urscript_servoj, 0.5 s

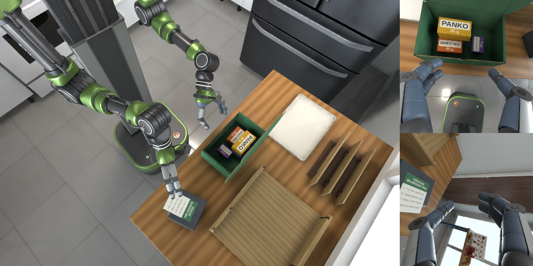R joints -20 7 103 -18 -89 40, 638 -153 269, 85 -37 -38, 35 -15 92, 45, tips 0 -32 146, 12 30 147, -12 30 147. L joints 1 -17 110 47 -63 72, 488 159 142, 57 1 -82, 11 -99 7, 85, tips 0 50 145, 12 -51 147, -12 -52 147. Torso joints 817. Base. Camera 778 -176 993, -30 26 -92, 65 76 0
servoj([-0.3406, 0.1144, 1.8009, -0.3209, -1.5513, 0.6979]) # right
rq_move(164) # right
set_thumb([0.000, -0.032, 0.146]) # right
set_index([0.012, 0.030, 0.147]) # right
set_middle([-0.012, 0.030, 0.147]) # right
servoj([0.0249, -0.2969, 1.9233, 0.8116, -1.0912, 1.2583]) # left
rq_move(83) # left
set_thumb([0.000, 0.050, 0.145]) # left
set_index([0.012, -0.051, 0.147]) # left
set_middle([-0.012, -0.052, 0.147]) # left
set_torso([0.817])
set_base([0.000, 0.000, 0.0000])

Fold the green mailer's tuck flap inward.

servoj([-0.5638, 0.2088, 1.7238, -0.3235, -1.5697, 0.6937]) # right
rq_move(163) # right
set_thumb([0.000, -0.031, 0.146]) # right
set_index([0.012, 0.031, 0.147]) # right
set_middle([-0.012, 0.031, 0.147]) # right
servoj([0.5893, -0.0539, 1.4805, 1.3135, -1.5463, 0.1699]) # left
rq_move(158) # left
set_thumb([0.000, 0.035, 0.145]) # left
set_index([0.012, -0.031, 0.147]) # left
set_middle([-0.012, -0.031, 0.147]) # left
set_base([0.000, 0.000, -0.0003])
